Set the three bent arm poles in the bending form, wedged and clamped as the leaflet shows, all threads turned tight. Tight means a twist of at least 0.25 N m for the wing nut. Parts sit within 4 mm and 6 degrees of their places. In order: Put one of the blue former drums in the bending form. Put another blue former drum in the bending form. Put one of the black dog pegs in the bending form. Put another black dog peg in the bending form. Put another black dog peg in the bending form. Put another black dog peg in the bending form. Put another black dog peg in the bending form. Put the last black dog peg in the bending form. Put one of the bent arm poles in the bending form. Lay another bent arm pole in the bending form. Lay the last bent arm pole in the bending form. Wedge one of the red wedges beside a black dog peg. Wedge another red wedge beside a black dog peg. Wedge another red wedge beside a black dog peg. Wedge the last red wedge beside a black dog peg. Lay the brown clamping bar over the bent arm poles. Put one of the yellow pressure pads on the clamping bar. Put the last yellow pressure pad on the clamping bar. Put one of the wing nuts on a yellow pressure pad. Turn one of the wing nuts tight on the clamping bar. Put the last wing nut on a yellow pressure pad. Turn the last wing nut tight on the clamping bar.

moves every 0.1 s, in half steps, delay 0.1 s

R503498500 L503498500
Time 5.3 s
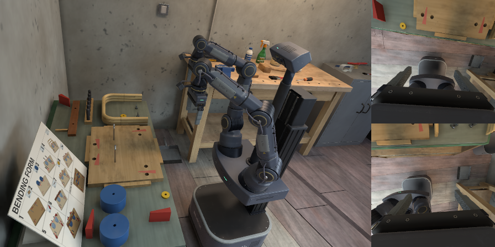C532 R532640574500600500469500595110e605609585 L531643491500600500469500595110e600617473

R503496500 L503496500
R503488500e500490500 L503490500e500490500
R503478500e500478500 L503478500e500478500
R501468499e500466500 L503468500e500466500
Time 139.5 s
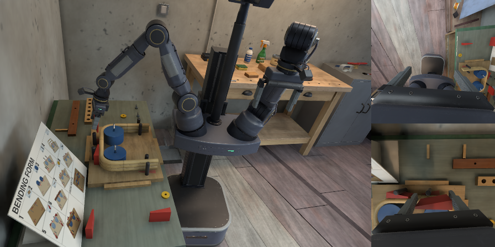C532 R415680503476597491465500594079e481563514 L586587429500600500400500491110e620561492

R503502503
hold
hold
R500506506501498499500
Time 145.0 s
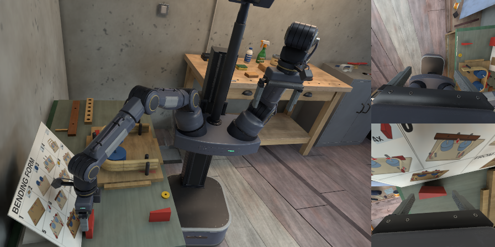C532 R446696388500600500487500599096e480608453 L586587429500600500400500491110e620561492

R501498501500500500500
R501500501
R499508501
R499520501500502500500
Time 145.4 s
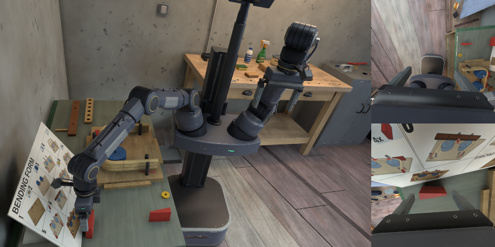C532 R445696388500600501488499599096e480609453 L586587429500600500400500491110e620561492

R499536501
R500544500497502500500
R499540501
R501528501
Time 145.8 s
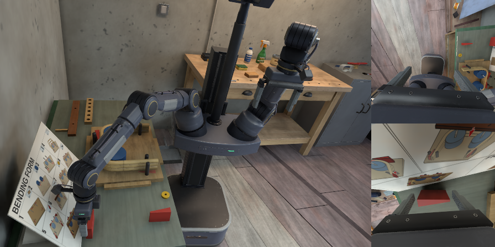C532 R445704388500600500489500599096e479613452 L586587429500600500400500491110e620561492

R501514501
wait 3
R501496501500500500460
R501496501500500500460
R503498503500500500460
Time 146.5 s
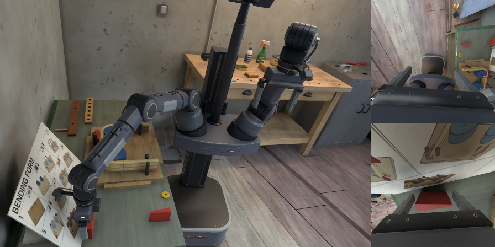C532 R445707388500600500489500599096e478616451 L586587429500600500400500491110e620561492

hold
hold
R501496501500500500460
R501496501500500500490
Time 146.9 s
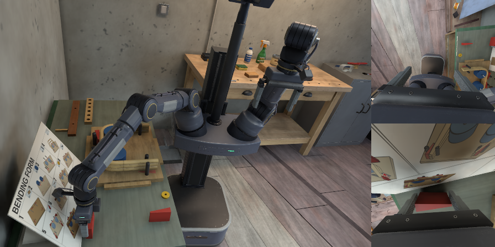C532 R445707388500600500489500599079e478616451 L586587429500600500400500491110e620561492

R501498501500500500490
R501498501500500500490
hold
hold
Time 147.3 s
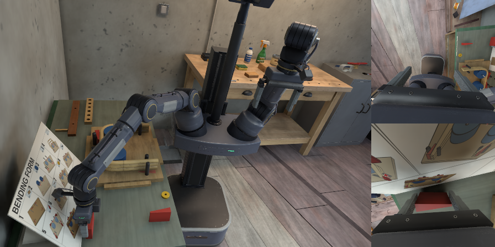C532 R445707387501600500489500599079e479616451 L586587429500600500400500491110e620561492

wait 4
R501480504
R506460509500496500500
R522444531499482501500
R540440559500464500500
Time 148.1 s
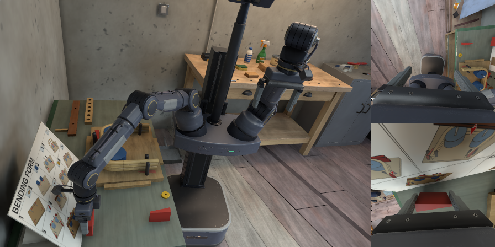C532 R446701390500600500484500599079e479608454 L586587429500600500400500491110e620561492

R557444584500448500500
R567452600501436501500
R572458608503432500500
R574460607501432499500
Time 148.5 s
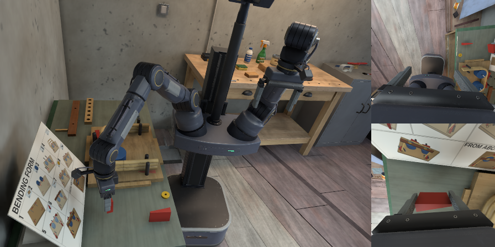C532 R457692406499600499450500586079e481589464 L586587429500600500400500491110e620561492

R574460610501432499500
R575460611501432499500
R574460610503432500500
R575460611503430500500
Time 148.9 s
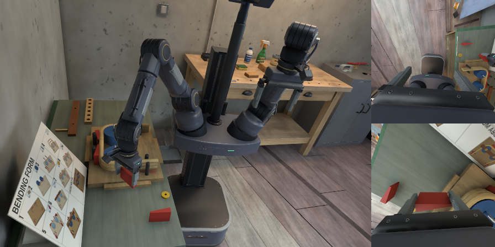C532 R472684428500600500415500552079e484572482 L586587429500600500400500491110e620561492

R574460610501430499500
R572462608501432499500
R565468598501438499500
R554480581503448500500
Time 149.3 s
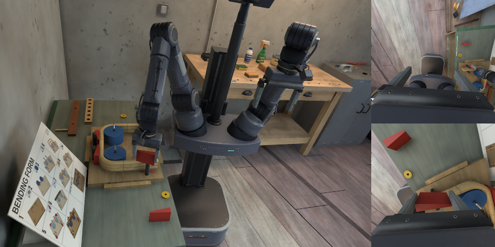C532 R487676450500600500400500506079e489561502 L586587429500600500400500491110e620561492

R537504556503466500500
R521528530501482499500
R507534513
R501524504
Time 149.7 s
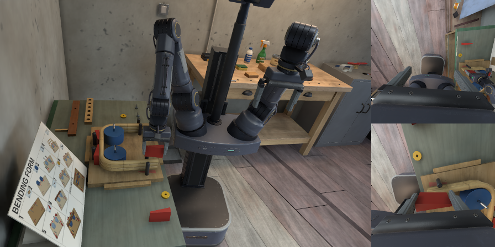C532 R494679460500600501401500483079e491559509 L586587429500600500400500491110e620561492

R500510503
R501502501
hold
hold
R499508499501500501500
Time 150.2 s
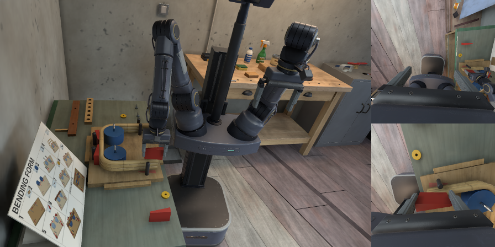C532 R494681460500600501401500484079e490560507 L586587429500600500400500491110e620561492

R497518497
R499532499
R500546500
R500560503
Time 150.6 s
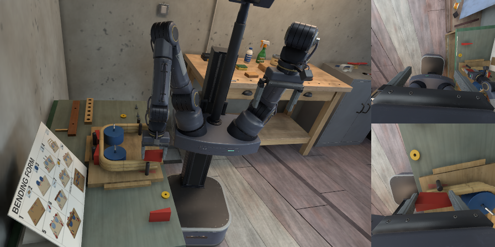C532 R494685460500600501401500484079e489561503 L586587429500600500400500491110e620561492

R500564503e482534433
R493558501e482534442
R483544500
R477522497
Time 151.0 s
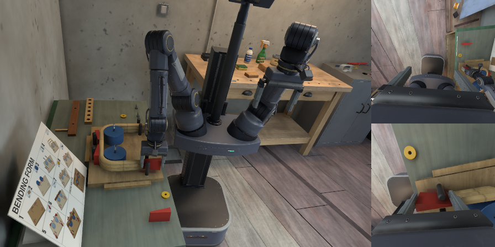C532 R493698460500600502401500484079e486567490 L586587429500600500400500491110e620561492

R479506498
R486498500
hold
hold
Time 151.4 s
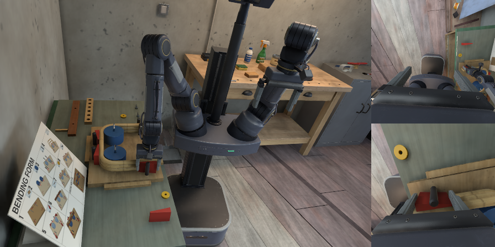C532 R489701459500600501401500484079e483570487 L586587429500600500400500491110e620561492

hold
R501498501500500500510
R501498501500500500509
hold
hold
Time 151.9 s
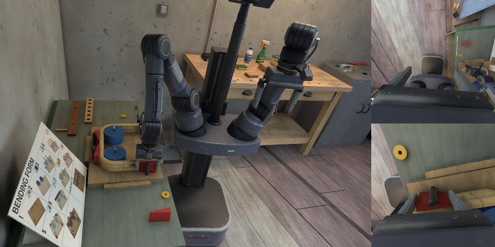C532 R488701459500600501401500484081e483570488 L586587429500600500400500491110e620561492

hold
hold
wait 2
R503482500
R504464493501500501508
